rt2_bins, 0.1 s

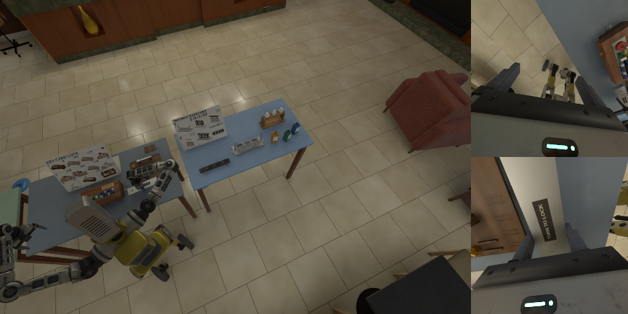R 315 -298 69, 0 0 -100, -90 44 0, 58. L 400 299 335, 0 0 -100, 20 -98 0, 110. Base. Camera -641 -261 1642, 30 -38 -87, -79 -61 -1

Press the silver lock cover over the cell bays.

0 136 139 143 128 128 127 145 128 128 128 128 128 128 0 128 128 128
